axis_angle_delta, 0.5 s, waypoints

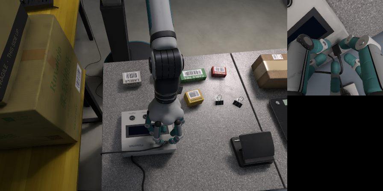R 75 -861 100, 1 -45 -89, 0 -89 45, 36, tips 0 -26 146, 25 -8 147, 15 21 147, -15 21 147, -24 -8 147. Camera 0 -1020 683, 3 47 -88, 100 -9 -1

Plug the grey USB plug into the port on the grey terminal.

position: -0.1 -0.3 0.1; gripper: 1.7; thumb: 0.0 1.0 0.0; index: -0.9 0.3 0.0; middle: -0.6 -0.8 0.0; ring: 0.5 -0.7 0.0; little: 0.9 0.4 0.0
